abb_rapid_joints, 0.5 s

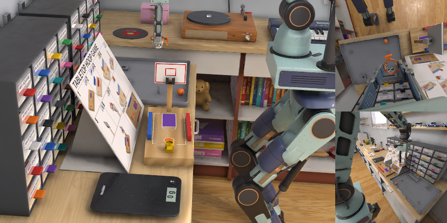R joints -4 21 11 96 -6 64 11, 506 99 240, 1 -3 -100, -10 99 -3, 48. Torso joints 322. Base. Camera 394 1775 795, 4 -89 -45, -100 -6 4
MoveAbsJ [-3.6,20.7,11.5,95.6,-6.3,64.3,11.1], vmax, fine, tool0;
g_MoveTo 47.8;
Set_torso [321.8];
Set_base [0.0,0.0,0.0];

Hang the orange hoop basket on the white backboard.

MoveAbsJ [-8.4,21.1,20.7,91.0,-9.4,69.9,-12.4], vmax, fine, tool0;
g_MoveTo 38.7;
Set_base [-0.1,0.0,0.0];
